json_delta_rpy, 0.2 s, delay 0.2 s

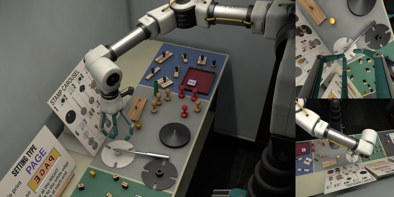R 567 100 112, 0 0 -100, -51 86 0, 24, tips 0 -6 199, 34 20 200, -8 4 200. Base. Camera 74 830 1140, 31 -64 -70, -91 -40 -4

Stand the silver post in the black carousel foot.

{"arm": {"position": {"x": -8.7, "y": -1.5, "z": 8.3}, "rotation": {"roll": 0.1, "pitch": -0.1, "yaw": 2.7}}}
